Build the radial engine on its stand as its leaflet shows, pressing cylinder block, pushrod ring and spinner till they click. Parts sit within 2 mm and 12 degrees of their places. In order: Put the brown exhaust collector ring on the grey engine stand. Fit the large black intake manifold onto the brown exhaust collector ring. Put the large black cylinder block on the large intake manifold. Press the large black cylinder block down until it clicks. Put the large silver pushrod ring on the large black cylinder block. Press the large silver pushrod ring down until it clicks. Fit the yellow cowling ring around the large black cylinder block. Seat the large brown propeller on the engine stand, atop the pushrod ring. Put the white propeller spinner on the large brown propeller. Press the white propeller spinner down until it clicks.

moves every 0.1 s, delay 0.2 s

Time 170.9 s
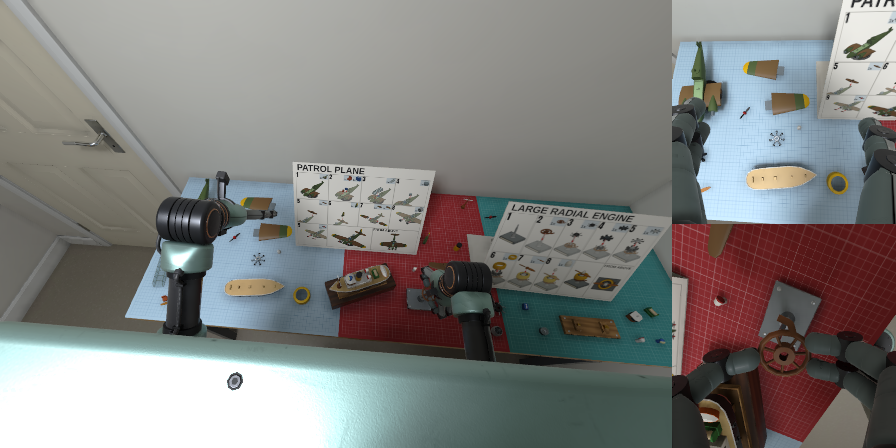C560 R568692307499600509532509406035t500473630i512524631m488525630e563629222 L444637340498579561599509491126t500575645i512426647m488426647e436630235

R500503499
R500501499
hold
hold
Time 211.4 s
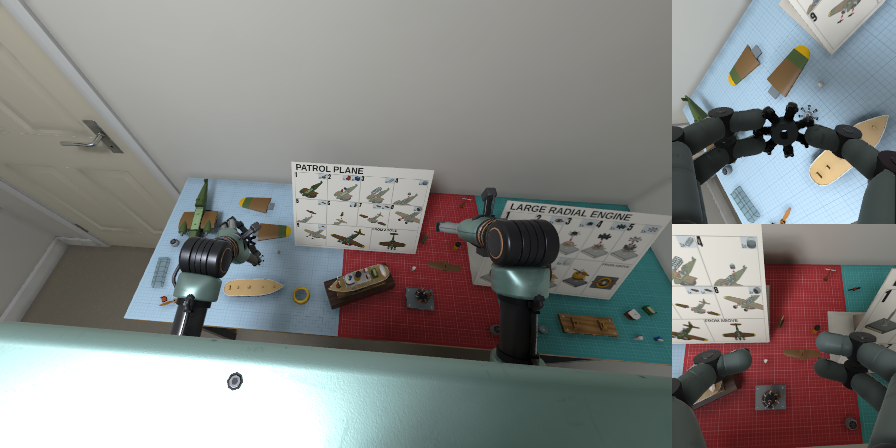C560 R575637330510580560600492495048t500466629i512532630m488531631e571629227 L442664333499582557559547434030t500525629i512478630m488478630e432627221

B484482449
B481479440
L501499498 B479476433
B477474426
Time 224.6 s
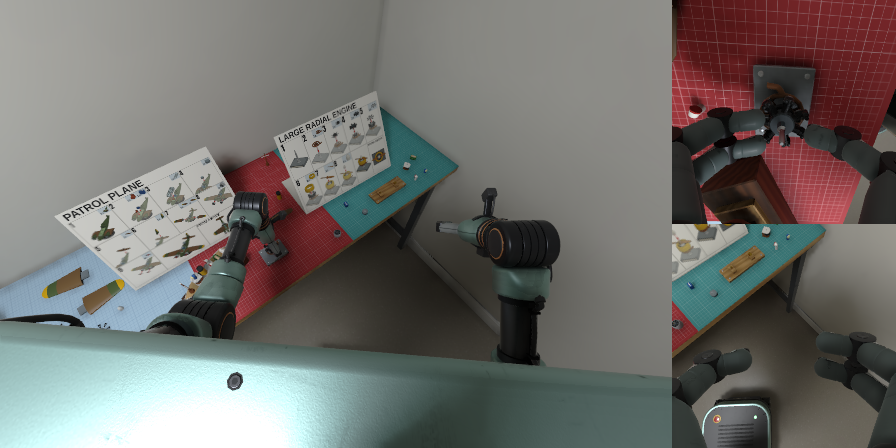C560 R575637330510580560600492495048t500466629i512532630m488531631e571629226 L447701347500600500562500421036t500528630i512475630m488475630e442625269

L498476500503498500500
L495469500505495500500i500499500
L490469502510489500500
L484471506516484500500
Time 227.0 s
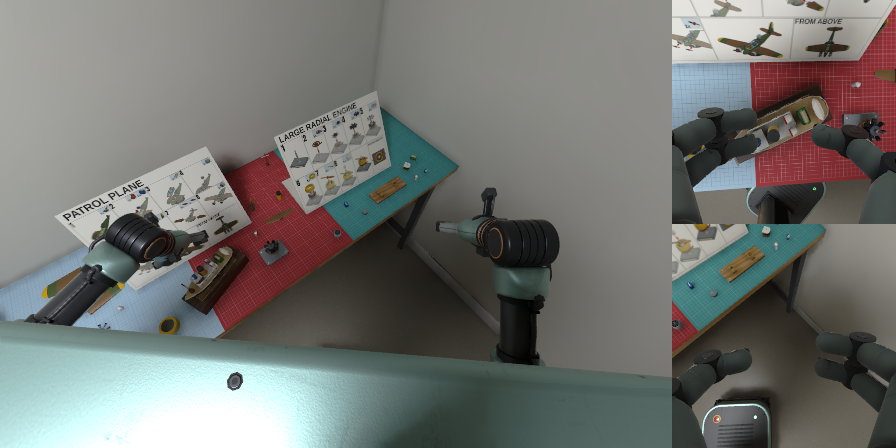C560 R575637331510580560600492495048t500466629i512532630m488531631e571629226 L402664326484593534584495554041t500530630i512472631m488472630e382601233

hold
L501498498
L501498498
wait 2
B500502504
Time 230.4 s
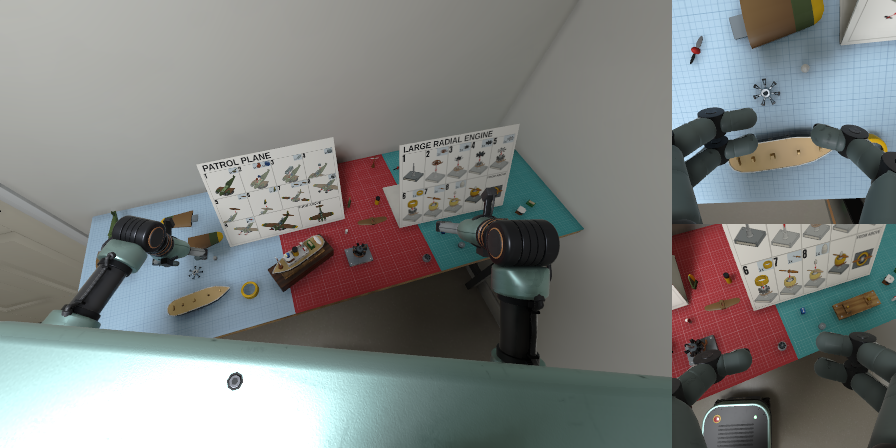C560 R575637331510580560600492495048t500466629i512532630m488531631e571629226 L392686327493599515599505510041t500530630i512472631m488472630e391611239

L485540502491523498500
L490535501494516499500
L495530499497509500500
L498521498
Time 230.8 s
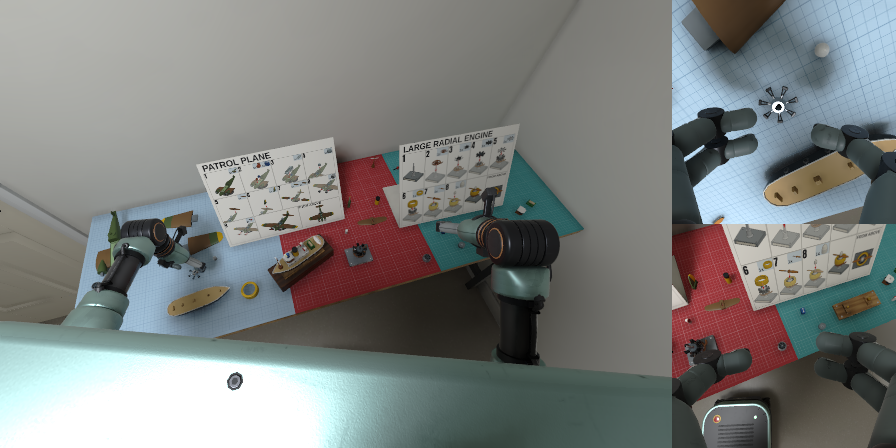C560 R575637330510580560600492495048t500466629i512532630m488531631e571629226 L385704328500600502597501474041t500530630i512472631m488472630e399616253

L499512498
L500505498500500500500
hold
hold
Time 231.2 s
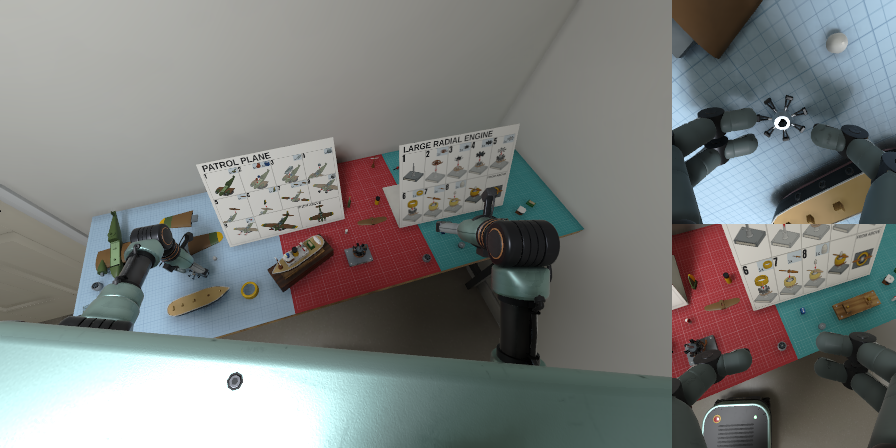C560 R575637330510580560600492495048t500466629i512532630m488531631e571629226 L384713328500600500595500469041t500530630i512472631m488472630e404618260

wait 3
L500500499
L499501500
L500502500
L500503500
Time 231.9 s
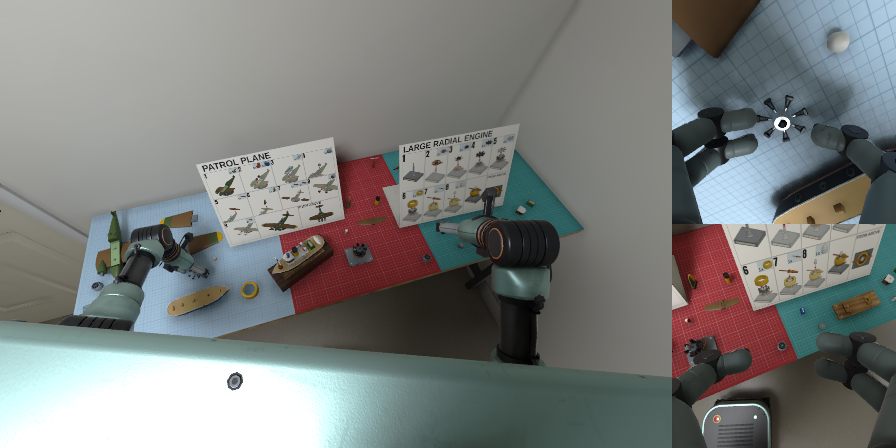C560 R575637330510580560600492495048t500466629i512532630m488531631e571629226 L384713328500600500595500469041t500530630i512472631m488472630e404618261

L501504499
L501504499
L501503499
L500502499
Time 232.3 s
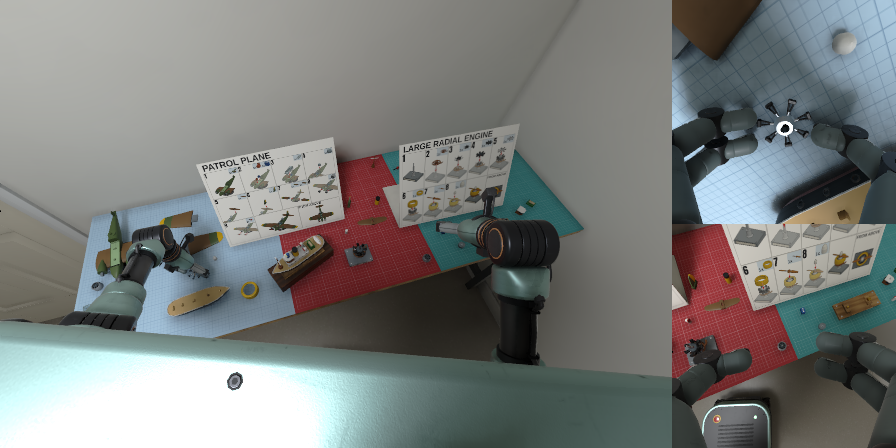C560 R575637330510580560600492495048t500466629i512532630m488531631e571629226 L384715328500600500595500469041t500530630i512472631m488472630e406618262

L500502499
hold
L501501499
L501502499
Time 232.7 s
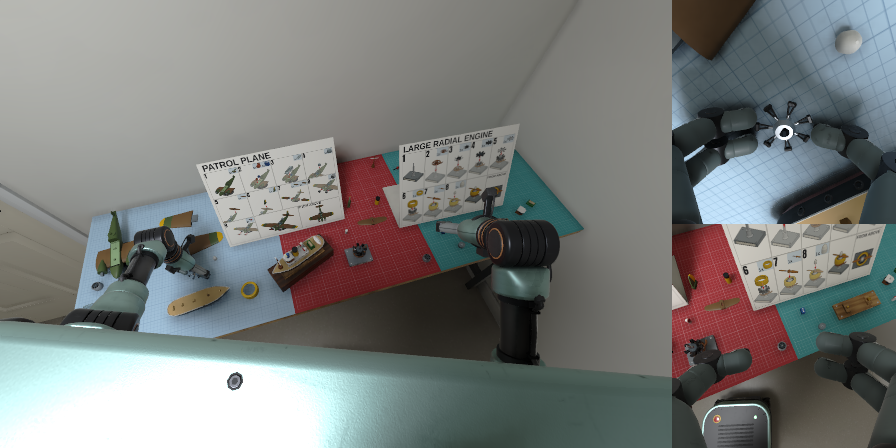C560 R575637330510580560600492495048t500466629i512532630m488531631e571629226 L384716328500600500595500469041t500530630i512472631m488472630e406618263

L500499499
hold
L500499499
hold
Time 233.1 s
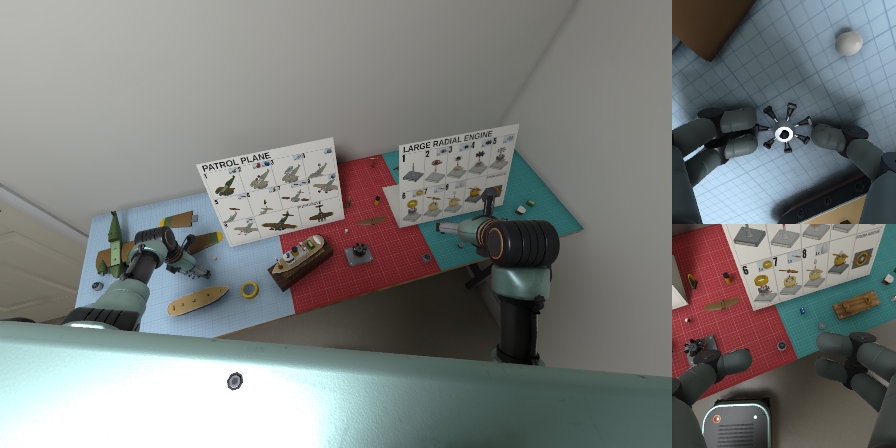C560 R575637331510580560600492495048t500466629i512532630m488531631e571629226 L383717329500600500595500469041t500530630i512471630m488472630e406618264

hold
hold
Lt500495499i500504500m500504500
Li500505500
L500500499t500495500m500505500
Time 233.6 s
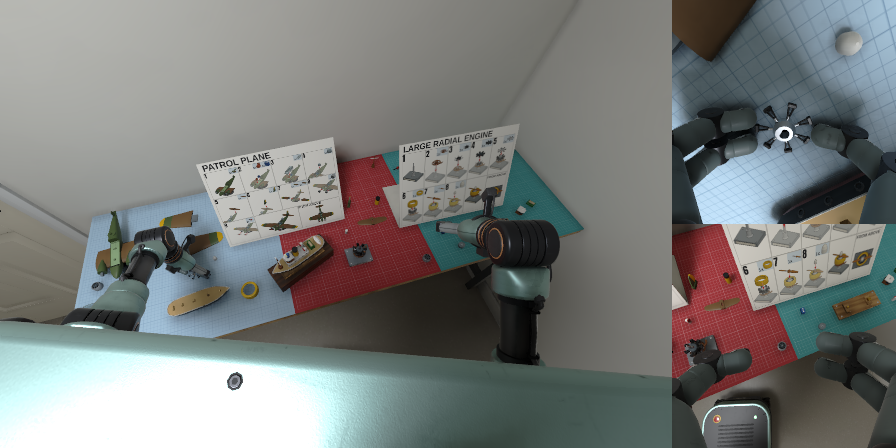C560 R575637330510580560600492495048t500466629i512532630m488531631e571629226 L384717329500600500595500469041t500530630i512472630m488472630e406618263

Li500505500m500505500
L501500499i500505500m500504500
Lt500498500m500504500
Lt500497500i500505500m500504500
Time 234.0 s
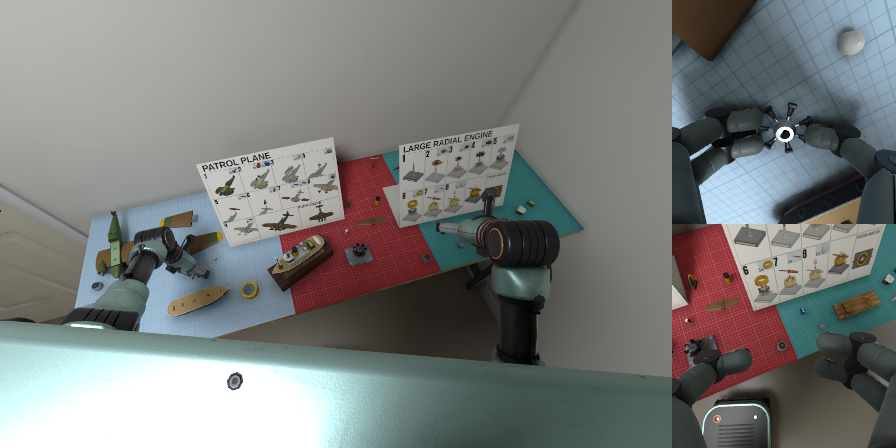C560 R575637330510580560600492495048t500466629i512532630m488531631e571629226 L383717329500600500595500469030t500524629i512477630m488478630e406618264

Lt500497500i500499500m500499500
Lt500496500i500499500m500499500
Lt500495500
hold
Lt500496500
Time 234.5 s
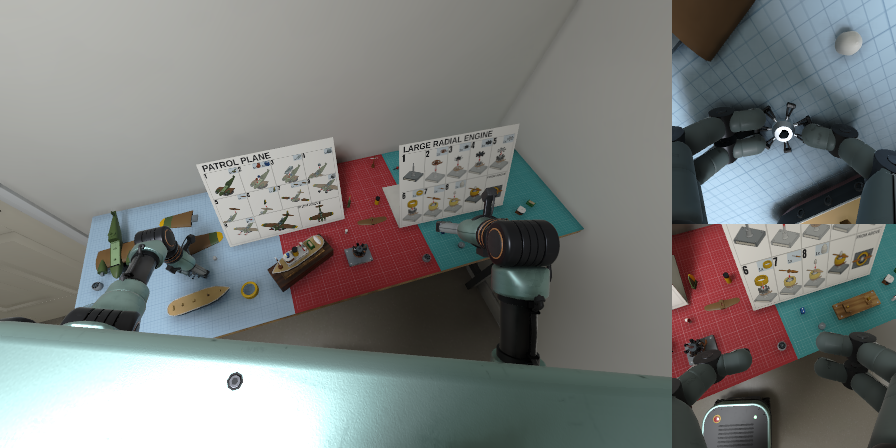C560 R575637331510580560600492495048t500466629i512532630m488531631e571629226 L384717329500600500595500469027t500522630i512478631m488478631e406618264

Lt500496500
hold
L499500499
hold
Lt500501499
Lt500499498i500503499m500503499
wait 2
L500498499
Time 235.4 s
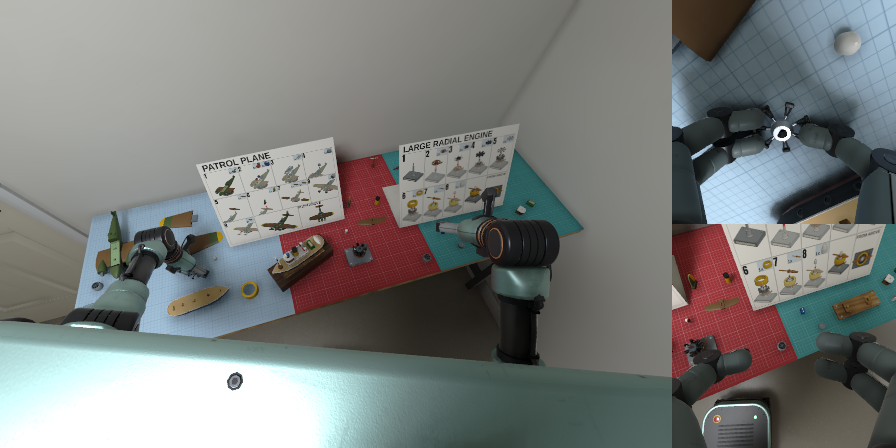C560 R575637330510580560600492495048t500466629i512532630m488531631e571629226 L384717329500600500595500469026t500521629i512478630m488478630e406618264

L500496499
L500491499
L501485499501500500500
L502477499502502501500
L504472499503505501500
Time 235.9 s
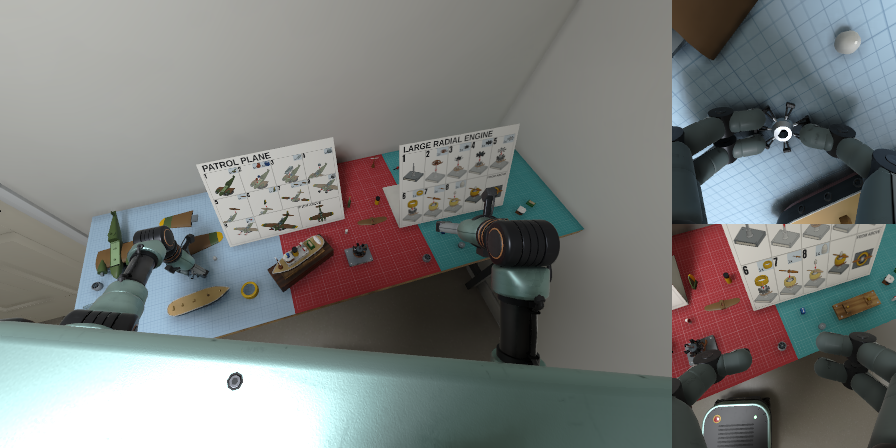C560 R575637330510580560600492495048t500466629i512532630m488531631e571629226 L384715328500600500595500469026t500521629i512478630m488478630e405618262

L508472500505512503500
L513474500508520505500
L518479501511528508500
L520483502512532510500
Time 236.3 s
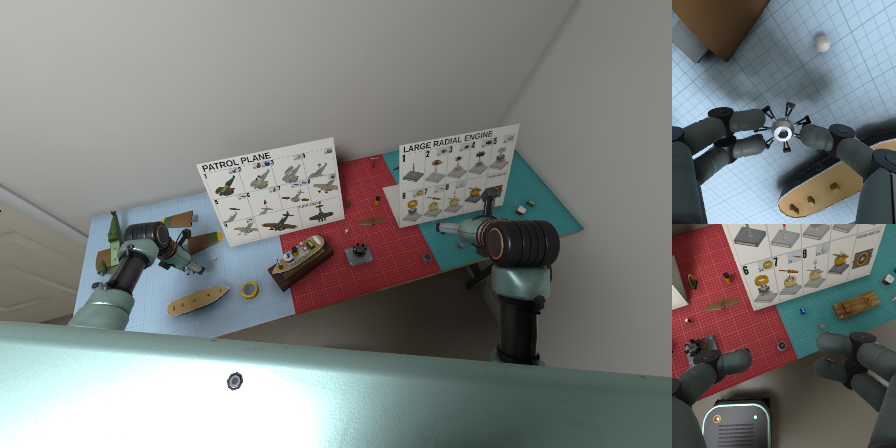C560 R575637330510580560600492495048t500466629i512532630m488531631e571629226 L385705329498600504592504461026t500521629i512478630m488478630e401617253

L521485502512533512500
L522485502512533515500
L522486502511533517500
L522486502510532518500
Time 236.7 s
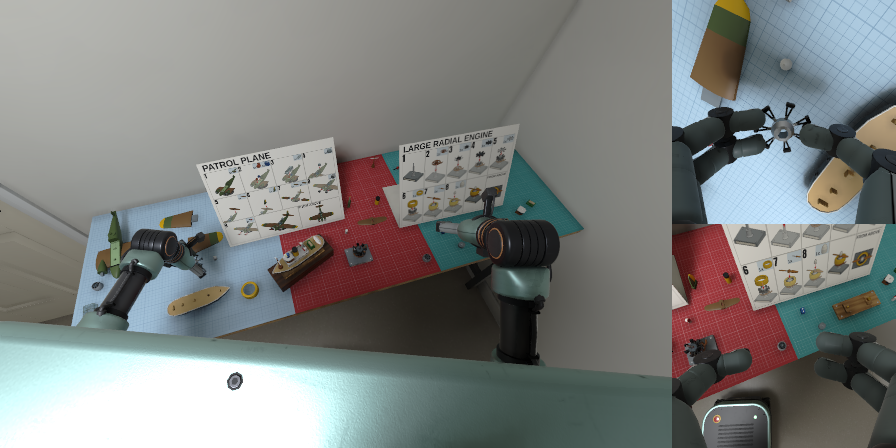C560 R575637330510580560600492495048t500466629i512532630m488531631e571629226 L393697330490597524565525428026t500521629i512478630m488478630e399617240

L521485502508532519500
L520485502506531519500
L521486502502531519500
L521486503499531518500
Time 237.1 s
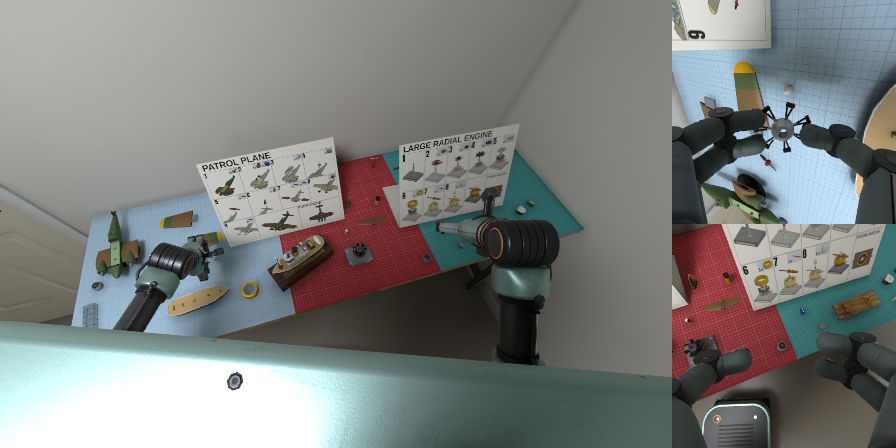C560 R575637331510580560600492495048t500466629i512532630m488531631e571629226 L402691332481588544516547413025t500521629i512478630m488478630e405620230

L521486503497531517500
L521486503496531516500
L521486504495531516500
L521485504496531516500
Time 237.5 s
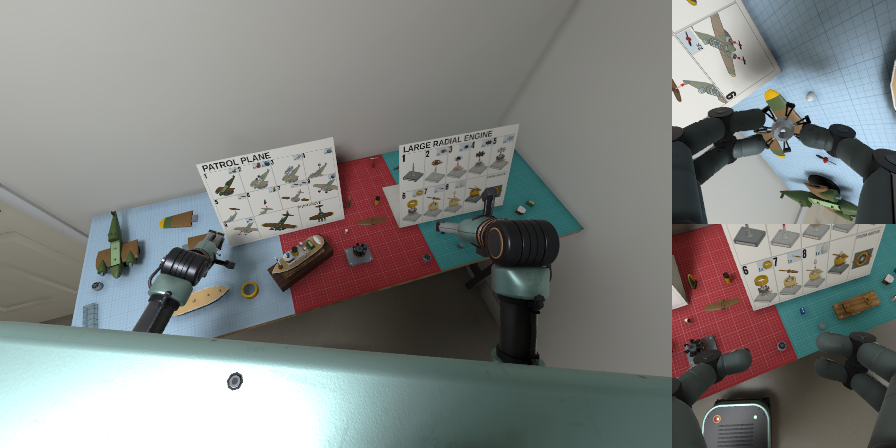C560 R575637331510580560600492495048t500466629i512532630m488531631e571629226 L410685334481583553463544418025t500521629i512478630m488478630e410622226

L521485503496532516500
L522485503496532517500
L522485504497532517500
L521485504497532518500
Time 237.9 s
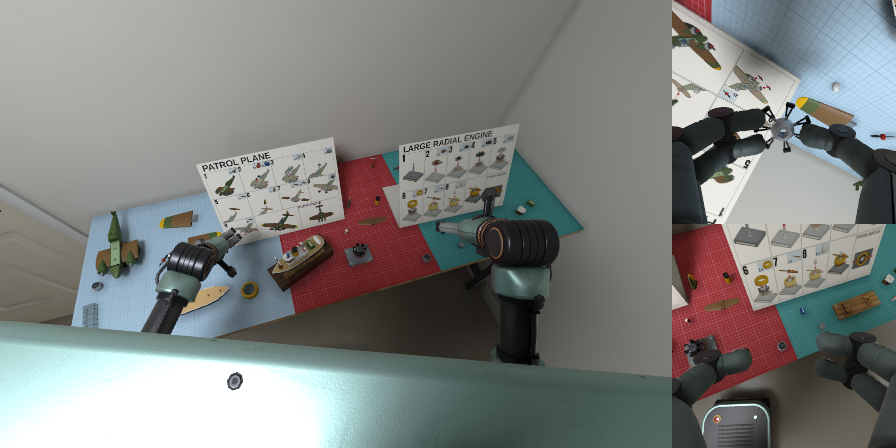C560 R575637331510580560600492495048t500466629i512532630m488531631e571629226 L419679336487583555422525443025t500521629i512478630m488478630e415623226

L521485503498532518500
L521484503498532517500
L521484503498532517500
L521485504499531517500
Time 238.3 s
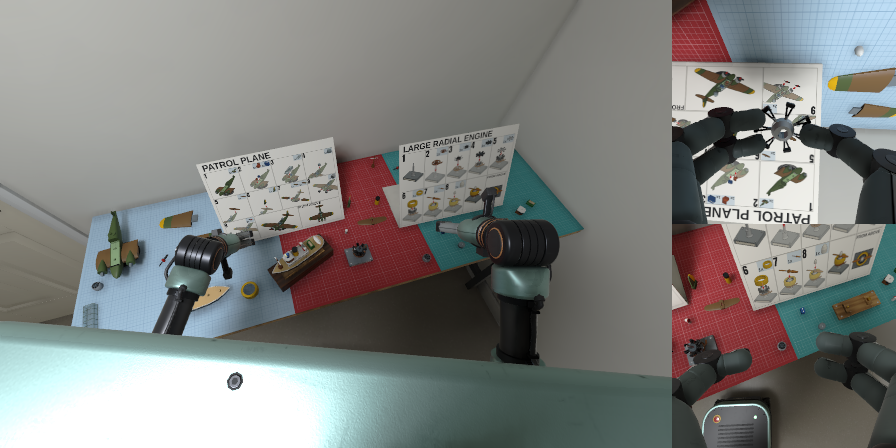C560 R575637331510580560600492495048t500466629i512532630m488531631e571629226 L429673338491582556401500485025t500521629i512478630m488478630e422626227

L520486503500530517500
L519486503500528516500
L514489502500521513500
L509492501500514508500
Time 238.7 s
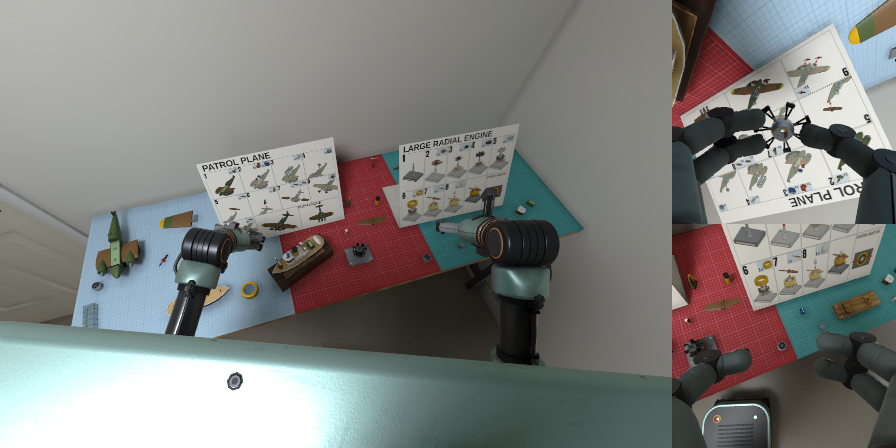C560 R575637331510580560600492495048t500466629i512532630m488531631e571629226 L438667340497582557408476530025t500521629i512478630m488478630e429628228

L504496500500507504500
hold
hold
hold
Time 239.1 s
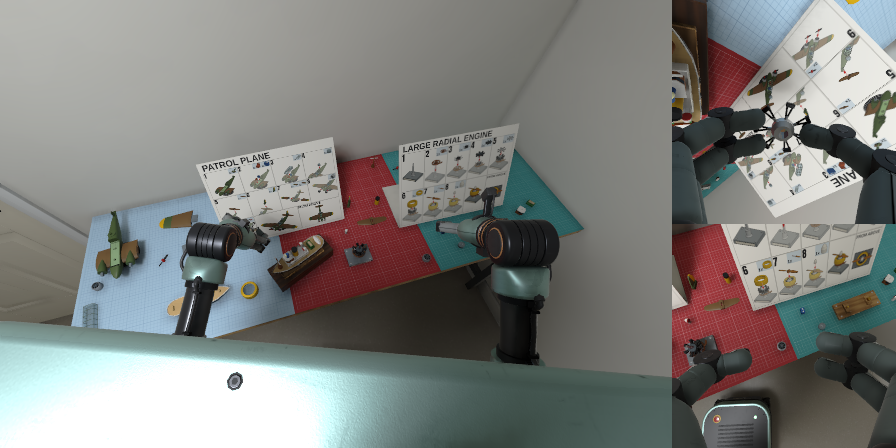C560 R575637331510580560600492495048t500466629i512532630m488531631e571629226 L442664341499582557421464550025t500521629i512478630m488478630e434629229

hold
B498493496
B496480490
B492465483
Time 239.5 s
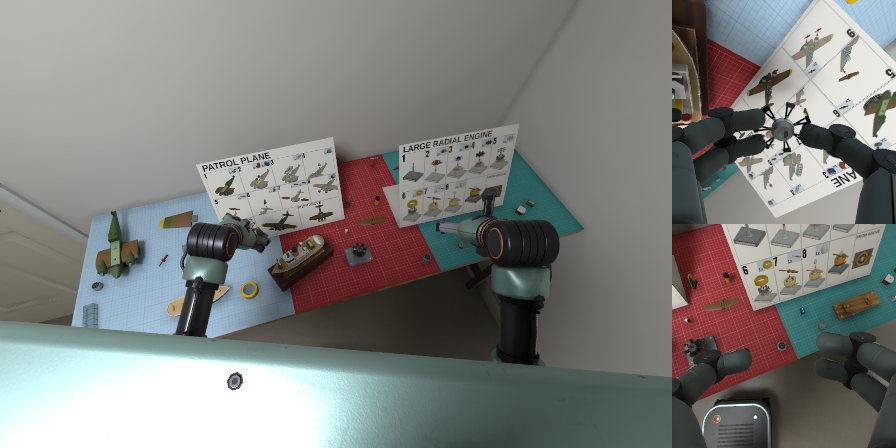C560 R575637331510580560600492495048t500466629i512532630m488531631e571629226 L442664341499582557421464550025t500521629i512478630m488478630e434629229

B490453477
B487445473
B486441470
B486441470
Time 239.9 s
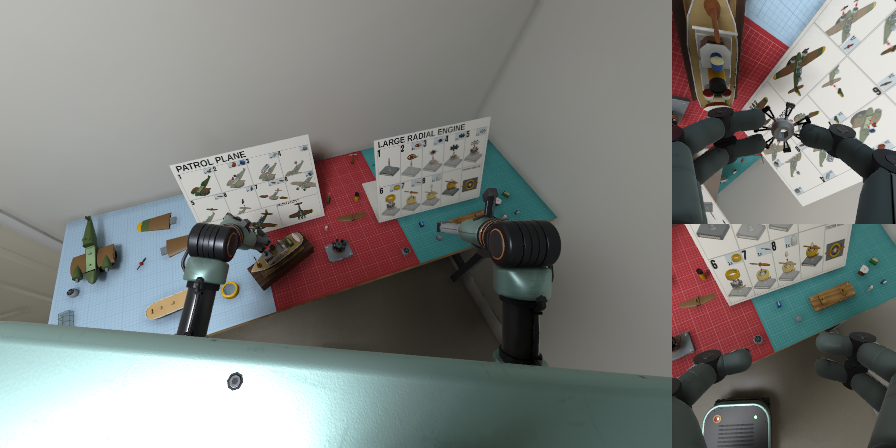C560 R576637330510580560600492494048t500466629i512532630m488531631e571629227 L443664341499582557421464550025t500521629i512478630m488478630e434629229

B488446472
B489452475
L496500500500501500500 B491463481
B494476488
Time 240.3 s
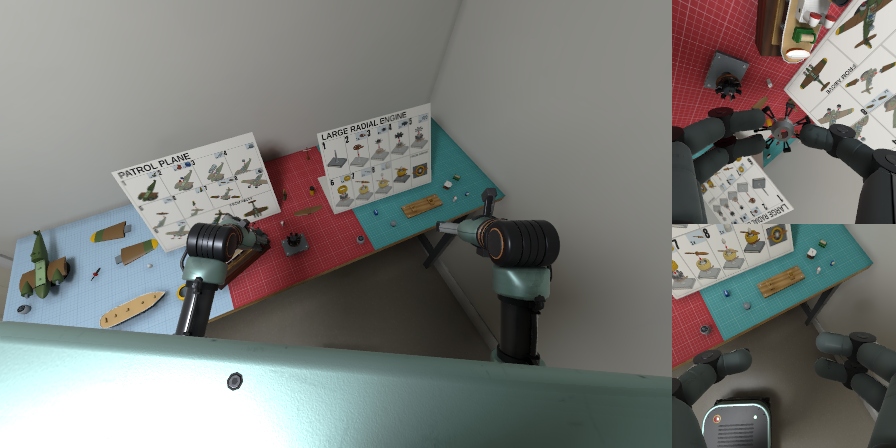C560 R574637331509580560600492495048t500466629i512532630m488531631e570629227 L441663341498582558421464550025t500521629i512478630m488478630e433629230

hold
L495501500
hold
L496501500500500499500
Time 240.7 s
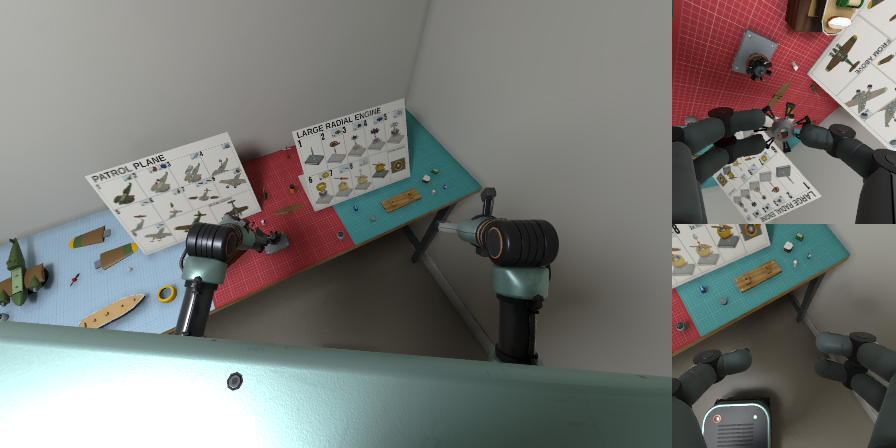C559 R574637331509580560600493495048t500466629i512532630m488531631e568629227 L441663341498582558422463550025t500521629i512478630m488478630e431629230

L502499499
hold
hold
hold
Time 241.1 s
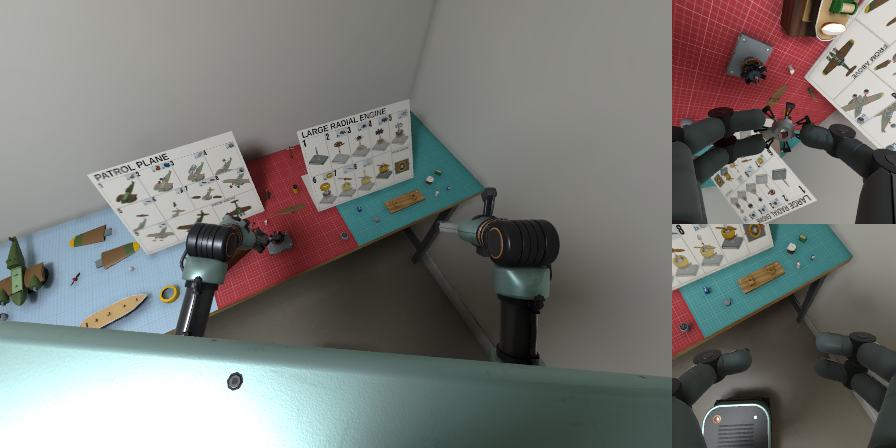C560 R575637330510580560600492494048t500466629i512532630m488531631e572629226 L442664341499582557421464550025t500521629i512478630m488478630e435629229

hold
hold
L500501502497500500500
L503502506492500500500
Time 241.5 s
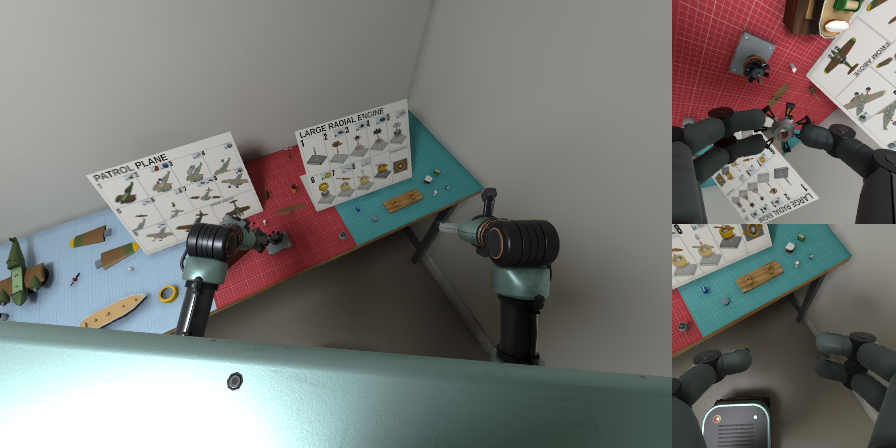C560 R575637331510580560600492495048t500466629i512532630m488531631e571629226 L442664341499582558421464550025t500521629i512478630m488478630e434629229

L507506512487500500500
L508512517482500501500
L508521519479500501500
L508529520478499500500
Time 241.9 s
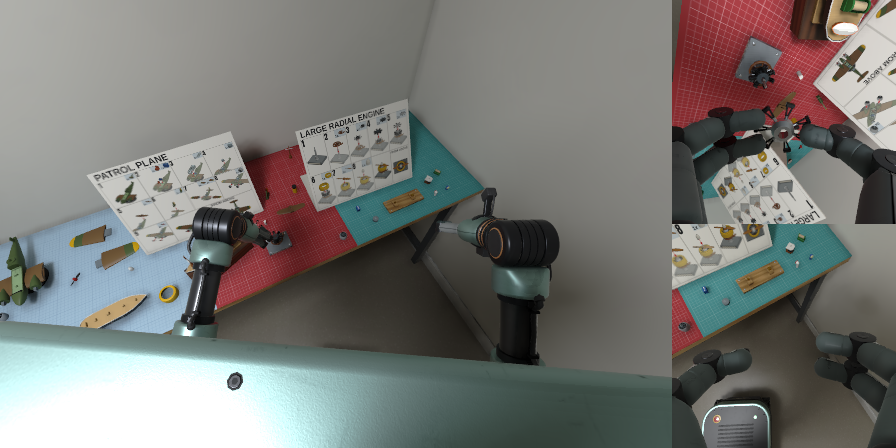C560 R575637331510580560600492495048t500466629i512532630m488531631e571629227 L444666345499589546421471555025t500521629i512478630m488478630e436630238

L508536517480500500500
L507539515483500501500
L506539512486500501500
L504535509489500500500
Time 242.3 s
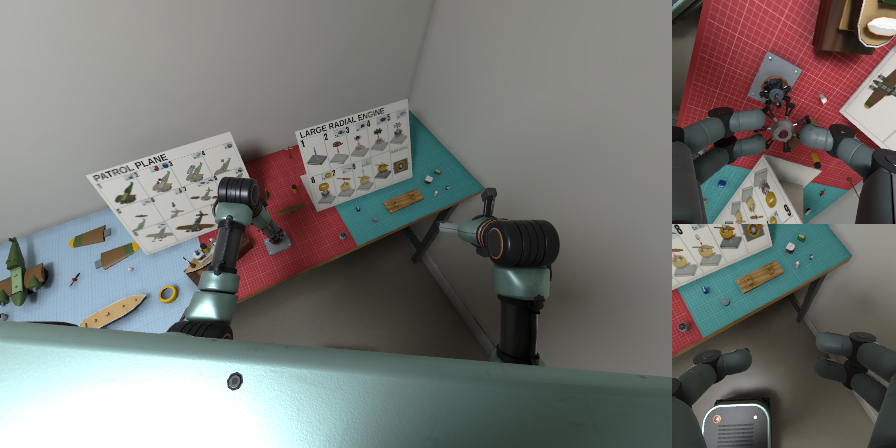C560 R575637330510580560600492495048t500466629i512532630m488531631e571629226 L448683353498599513421490561026t500521629i512478630m488478630e443627265

R500499498 L503526504493500500500
L501516501496500500500
L500506499
hold
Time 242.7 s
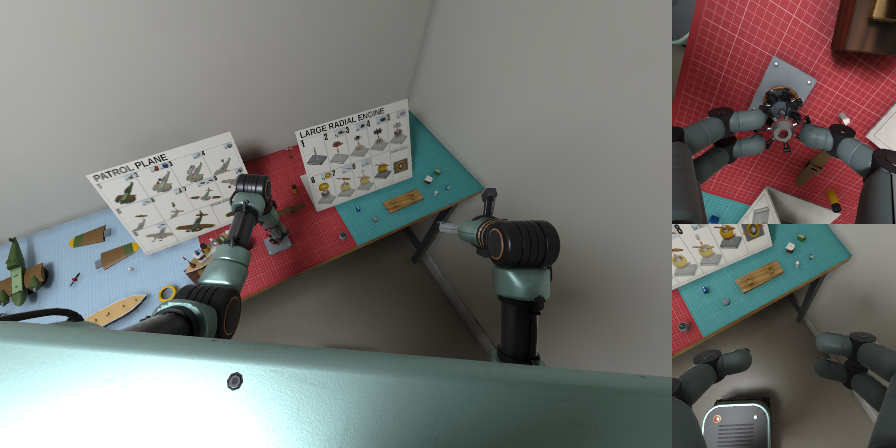C560 R575637330510580560600492495048t500466629i512532630m488531631e571629225 L449694355498600502421497562026t500521629i512478630m488478630e444623275

hold
L500500499
hold
hold
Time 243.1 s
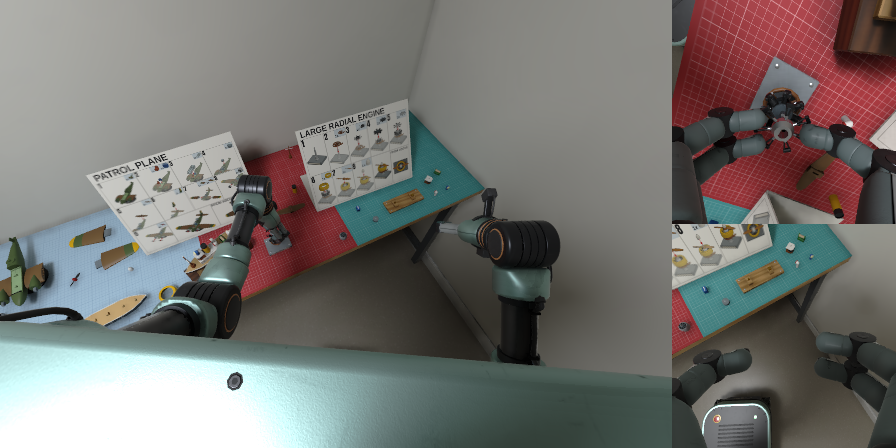C560 R575637330510580560600492495048t500466629i512532630m488531631e571629226 L449695356498600501421498562026t500521629i512478630m488478630e445622277

L501499500501499500500
L502500500
L501502499
L500504499
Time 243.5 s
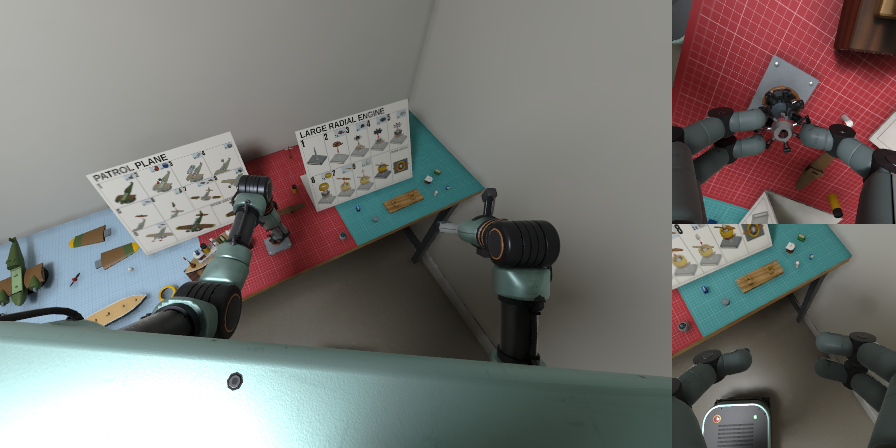C560 R575637330510580560600492495048t500466629i512532630m488531631e571629226 L449695356498600502421497561026t500521629i512478630m488478630e445622276

L500505499
L500505499
L500504499
L500504499
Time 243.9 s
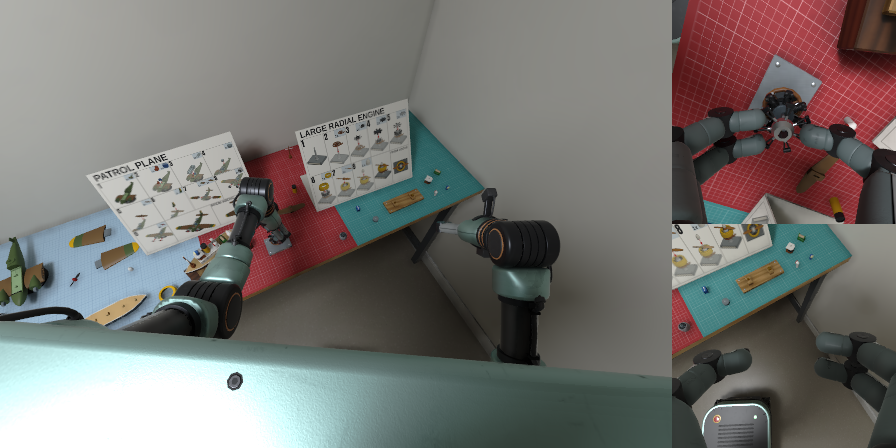C560 R575637330510580560600492495048t500466629i512532630m488531631e571629226 L449697356498600502421497561026t500521629i512478630m488478630e445622277

L500504499
L500504499
L500505499
L499505499
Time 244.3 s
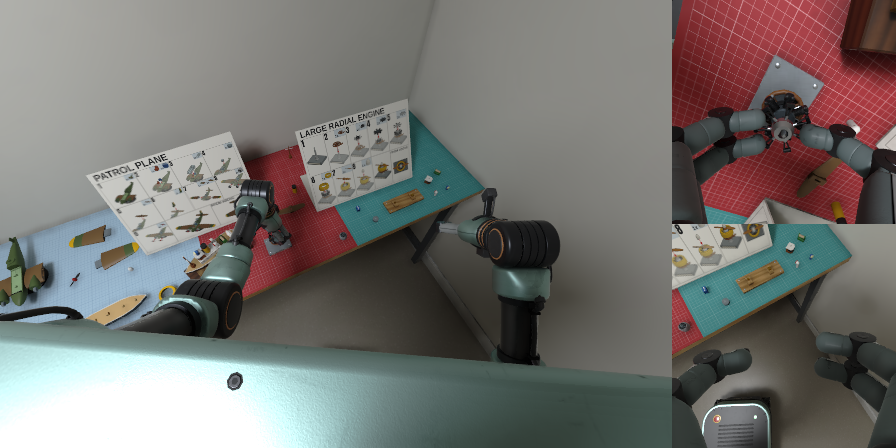C560 R575637330510580560600492495048t500466629i512532630m488531631e571629226 L449700356498600502421497561026t500521629i512478630m488478630e445622278

L500503499
L500503499
L500502499
L500502499
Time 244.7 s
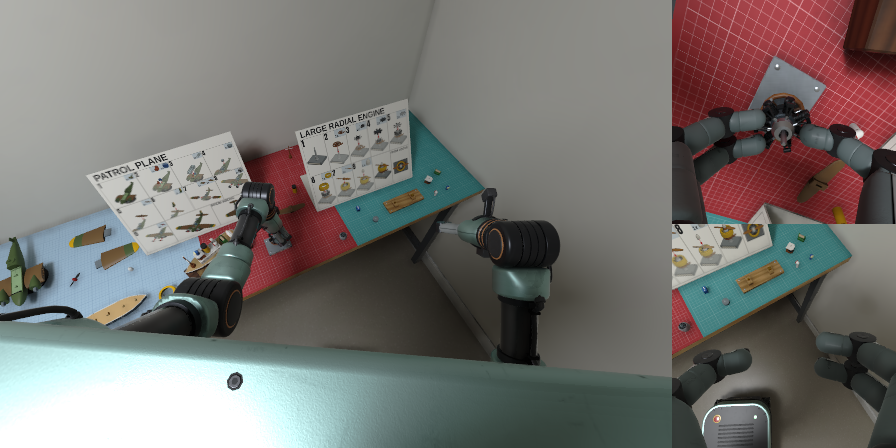C560 R575637330510580560600492495048t500466629i512532630m488531631e571629226 L449702356498600502421497561025t500521629i512478630m488478630e445621278

hold
L500499499
hold
hold
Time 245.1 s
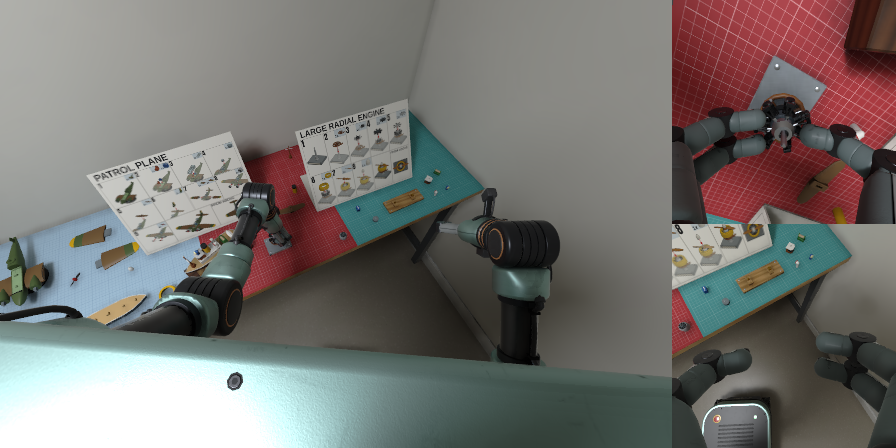C560 R575637330510580560600492495048t500466629i512532630m488531631e571629226 L449702356498600502421497561025t500521629i512478630m488478630e445621279

hold
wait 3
Lt500500499i500499500m500499500
Lt500505500i500496500m500496500
Lt500508500i500494500m500494500
